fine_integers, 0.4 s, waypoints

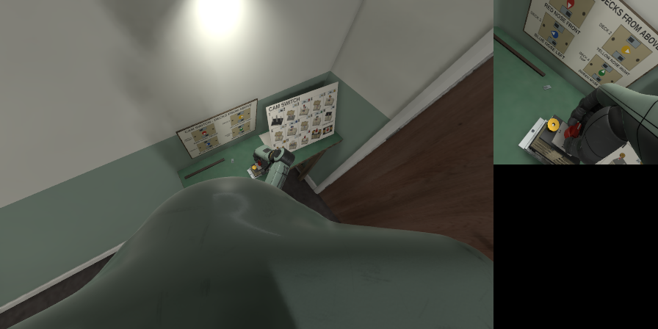R 512 -191 102, 0 0 -100, 95 32 0, 16, tips 21 39 148, 31 76 150, 7 73 150, -13 52 68. Camera 91 -14 965, 44 -10 -89, -22 -98 0
51180,-19117,10153,18327,25484,23,1645,2146,3878,14798,3077,7607,14980,739,7258,14953,-1340,5209,6757

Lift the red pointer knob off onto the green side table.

51176,-19110,11004,18366,25463,46,140,2058,5172,14403,2950,6926,14786,738,6652,14728,-1339,5218,6760
